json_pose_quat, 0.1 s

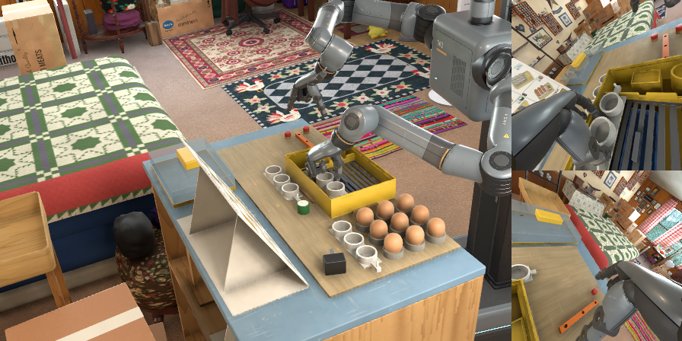R 528 -130 940, -1 0 -100, 66 -75 -1, 71, tips 16 -13 122, 29 106 124, 6 43 75, -13 41 66. L 559 134 851, -2 0 -100, -86 51 2, 32, tips 16 -12 123, 26 -77 125, 6 -45 64, -14 -43 56. Base. Camera 950 1445 1704, -13 -85 -51, -98 20 -9
{"right": {"position": [0.528, -0.130, 0.940], "rotation": [0.003, -0.935, -0.355, 0.003], "gripper": 0.071, "thumb": [0.016, -0.013, 0.122], "index": [0.029, 0.106, 0.124], "middle": [0.006, 0.043, 0.075], "ring": [-0.013, 0.041, 0.066]}, "left": {"position": [0.559, 0.134, 0.851], "rotation": [0.011, 0.497, -0.868, -0.004], "gripper": 0.032, "thumb": [0.016, -0.012, 0.123], "index": [0.026, -0.077, 0.125], "middle": [0.006, -0.045, 0.064], "ring": [-0.014, -0.043, 0.056]}, "base": [0.000, 0.000, 0.000]}

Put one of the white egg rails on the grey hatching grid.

{"right": {"thumb": [0.017, -0.013, 0.122], "index": [0.029, 0.105, 0.124]}, "left": {"position": [0.559, 0.134, 0.866], "rotation": [0.009, 0.499, -0.867, -0.004], "gripper": 0.037, "thumb": [0.016, -0.009, 0.123], "index": [0.027, -0.082, 0.125], "middle": [0.006, -0.044, 0.069], "ring": [-0.014, -0.041, 0.061]}}
